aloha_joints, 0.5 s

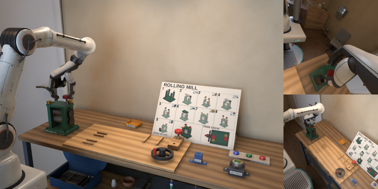R joints -1 21 83 -9 119 -163, 545 113 211, 1 0 -100, -53 85 0, 52, tips 16 25 177, 34 99 178, 8 98 178, -14 57 93, -30 56 84. Torso joints 501. Base. Camera -478 -842 609, 87 42 -28, 43 -90 0
[-0.018, 0.361, 1.441, -0.151, 2.074, -2.847, 0.38, 0.016, 0.025, 0.177, 0.034, 0.099, 0.178, 0.008, 0.098, 0.178, -0.014, 0.057, 0.093, -0.030, 0.056, 0.084, 0.501, 0.000, 0.000, 0.000]

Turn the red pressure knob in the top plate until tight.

[-0.092, 0.397, 1.393, -0.112, 2.040, -2.755, 0.31, 0.022, 0.037, 0.176, 0.034, 0.098, 0.178, 0.008, 0.099, 0.178, -0.014, 0.057, 0.093, -0.031, 0.056, 0.084, 0.501, -0.001, 0.000, 0.000]
